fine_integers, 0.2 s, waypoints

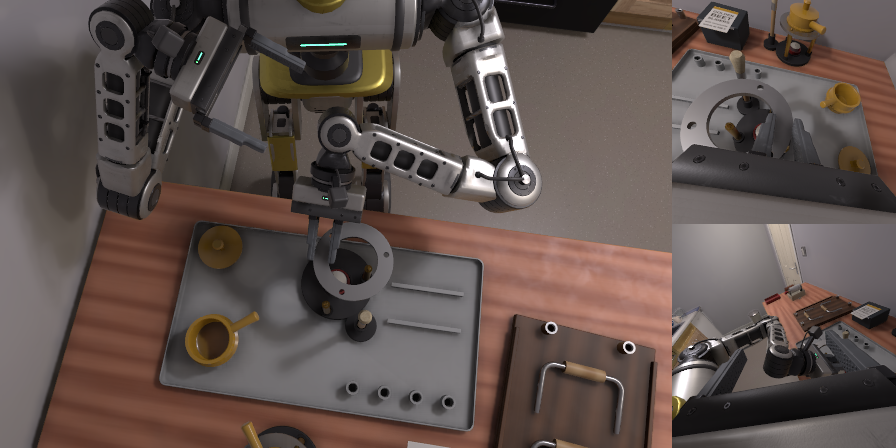R 278 -61 390, 38 88 -29, 90 -42 -11, 110. L 423 -13 156, 75 -15 -64, -20 -98 0, 24. Base. Camera 618 10 979, -29 0 -96, 3 100 -1
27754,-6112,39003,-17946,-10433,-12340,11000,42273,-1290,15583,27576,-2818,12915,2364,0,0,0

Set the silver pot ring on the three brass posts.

27726,-6084,39026,-17936,-10439,-12338,11000,43405,-3746,14483,27707,-2397,12955,0,-1,0,0
